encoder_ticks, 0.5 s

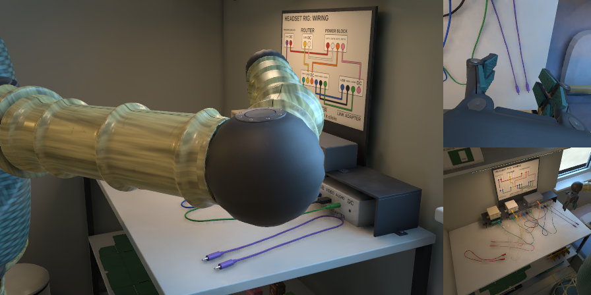R joints 109 85 79 129 -86 -94 81, 524 -436 140, 2 -2 -100, -60 -80 0, 80. Torso joints 561. Camera -192 -1020 464, 68 68 -26, 71 -71 -1
3287,3016,2942,3514,1071,973,2966,80,561

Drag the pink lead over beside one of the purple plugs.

3332,2946,2886,3493,1124,1005,2904,80,560
